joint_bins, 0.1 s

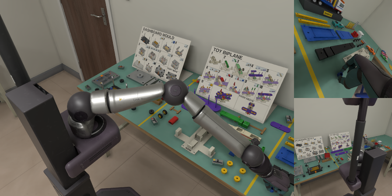R joints 43 86 -46 49 -96 -29 137, 436 -640 23, 1 -2 -100, 51 -86 2, 3, tips 15 33 124, 16 58 125, 7 44 69, -10 40 61, -21 39 55. Torso joints 751. Base. Camera -234 -682 941, 53 57 -63, 69 -72 -8

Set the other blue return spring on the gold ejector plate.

128 128 128 128 128 128 128 0 128 128 128 128 128 128 128 128 128 128 128 128 128 128 128 128 128 128 128
